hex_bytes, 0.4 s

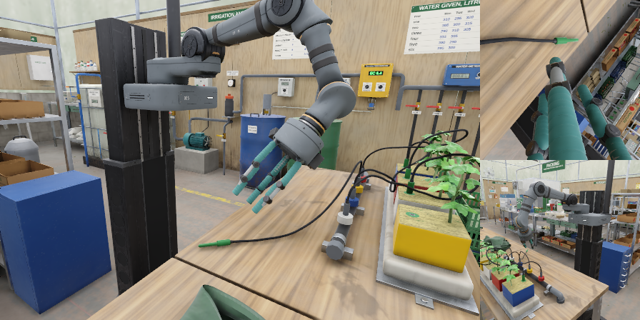R 27 233 551, -63 76 -17, -23 -38 -90, 52. Base. Camera 320, 1 25 97, 100 -2 0

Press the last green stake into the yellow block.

84E8298F77416CD6A9984800800800
